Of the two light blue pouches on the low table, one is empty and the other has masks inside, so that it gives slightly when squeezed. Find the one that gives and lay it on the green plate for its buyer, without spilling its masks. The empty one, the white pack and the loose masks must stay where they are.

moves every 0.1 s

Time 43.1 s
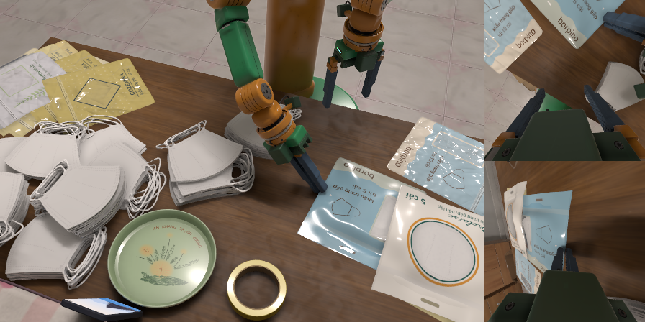C551 R538688382556577469433564538005e493611440 L554667425501600501406501465080e582611467

hold
hold
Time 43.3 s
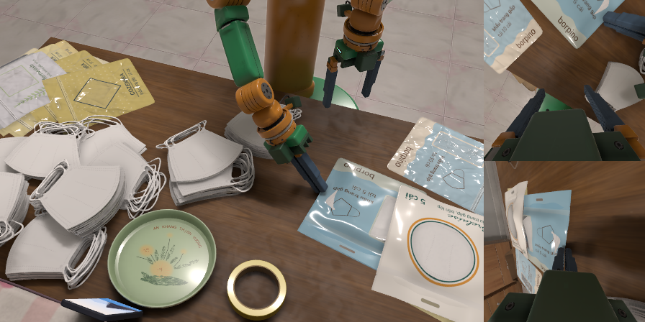C551 R539688382556576469433564538003e493611440 L554667425501600501406501465080e582611467

hold
R495497503
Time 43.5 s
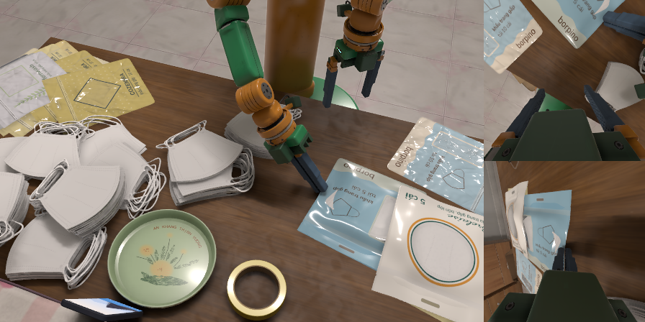C551 R538687382557576469434565538003e493611440 L554667425501600501406501465080e582611467

R490492506500500501505
R487489508
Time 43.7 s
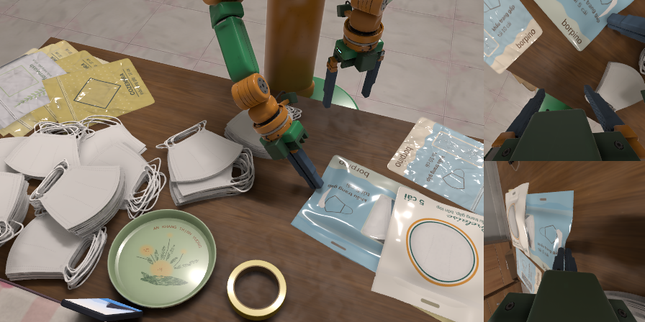C551 R536685384556577469433564538002e490611442 L554667425501600501406501465080e582611467

R485488508501501502500
R483487508502502503500
